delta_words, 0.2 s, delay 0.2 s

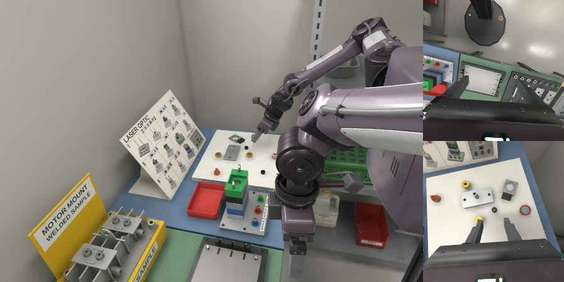R 130 703 1054, -45 87 21, 42 0 91, 46. L 108 479 350, 0 100 0, -12 0 -99, 110. Base. Camera 782, -5 56 83, 100 9 0

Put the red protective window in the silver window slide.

R right 5 down 16 away 88 cw 2 L right 0 B500500500
